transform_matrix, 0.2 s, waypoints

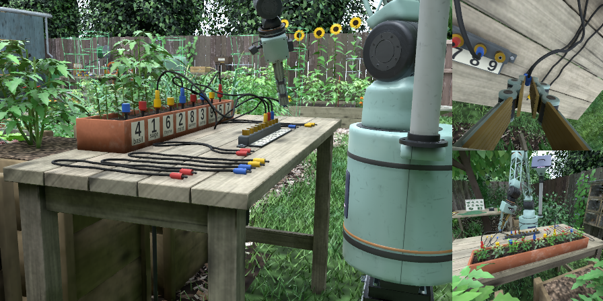R 425 -432 114, -8 -40 -91, 34 -87 35, 11. Camera 20 1204 228, 35 -92 -18, -93 -36 1
matrix: 0.938 0.336 -0.081 0.425 0.278 -0.873 -0.401 -0.432 -0.206 0.353 -0.913 0.114; gripper: 0.011

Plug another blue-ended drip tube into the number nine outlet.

matrix: 0.920 0.385 0.069 0.424 0.382 -0.846 -0.373 -0.428 -0.085 0.369 -0.925 0.126; gripper: 0.000
